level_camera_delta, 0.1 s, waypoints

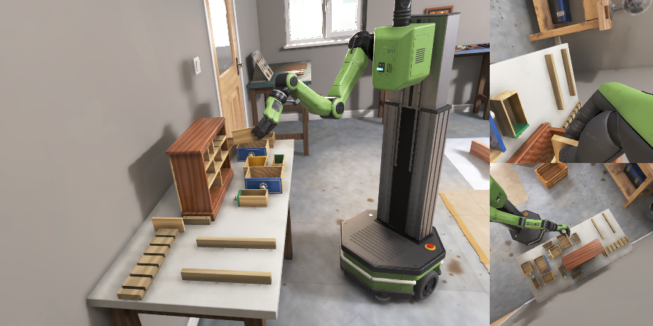R 7 421 1137, -67 74 5, 0 8 -100, 2, tips 16 37 124, 20 54 126, 5 53 124, -13 50 122. Base. Camera 663, -5 42 91, 99 11 0

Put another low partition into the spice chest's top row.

R494504500500500501498t502531485i499481492m500497499r501496498 B500500500
